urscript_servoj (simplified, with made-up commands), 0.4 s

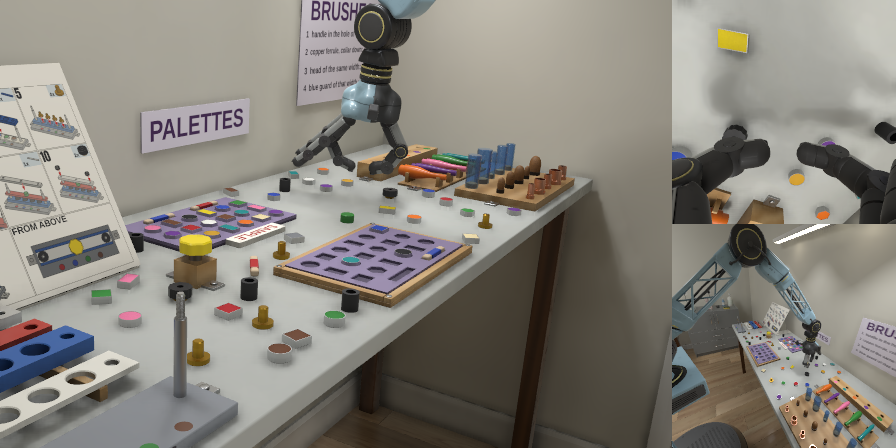R joints 20 41 -2 99 0 34 -31, 723 -277 49, 8 -6 -100, 99 15 7, 25, tips 0 -26 158, 30 123 159, 0 23 160, -30 123 159. Torso joints 450. Camera 489 1177 375, 18 -94 -29, -98 -21 6
servoj([0.3571, 0.7239, -0.0409, 1.7234, 0.0086, 0.5977, -0.5400])
rq_move(213)
set_thumb([0.000, -0.026, 0.158])
set_index([0.030, 0.123, 0.159])
set_middle([0.000, 0.023, 0.160])
set_ring([-0.030, 0.123, 0.159])
set_torso([0.450])

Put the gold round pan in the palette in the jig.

servoj([0.4076, 0.8285, -0.0510, 1.5486, -0.0639, 0.6217, -0.6507])
set_thumb([0.000, -0.025, 0.158])
set_index([0.030, 0.125, 0.156])
set_middle([0.000, 0.022, 0.160])
set_ring([-0.030, 0.125, 0.156])
